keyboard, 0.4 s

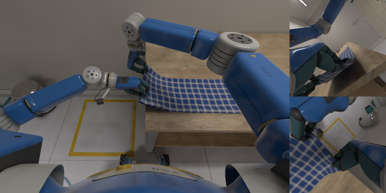R -1 474 439, 61 79 1, -79 61 0, 0, tips 15 33 124, 21 46 124, 4 44 124. L 2 474 309, 61 79 0, -79 61 0, 0, tips 15 -36 125, 21 -49 125, 4 -48 125. Base. Head 0 58. Camera 1443, 0 85 53, 100 0 0

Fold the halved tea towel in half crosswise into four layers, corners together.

R> d5 r42 j18 L> d5 r41 j18
